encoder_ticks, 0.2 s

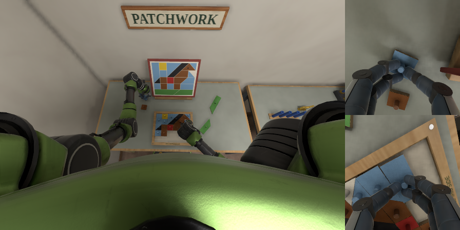R joints -43 -27 120 -32 -80 -109, 273 -99 836, -9 5 -99, -90 42 11, 1, tips 0 -10 145, 12 10 147, -12 5 145. L joints 3 20 69 33 -93 84, 587 209 827, 1 12 -99, -5 -99 -12, 1, tips 0 10 145, 12 -12 147, -12 -5 145. Torso joints 695. Base. Head -2 69. Camera 88 -2 1674, 36 -1 -93, -4 -100 0
1554,1735,3418,1688,1133,803,1,0,-10,145,12,10,147,-12,5,145,2088,2281,2833,2420,992,3009,1,0,10,145,12,-12,147,-12,-5,145,695,0,0,2048,2024,2830

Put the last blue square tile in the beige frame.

1554,1735,3417,1688,1134,804,0,0,-9,144,12,8,147,-12,5,146,2087,2280,2843,2420,985,3015,0,0,5,143,12,-7,145,-12,-5,145,695,0,0,2048,2024,2830
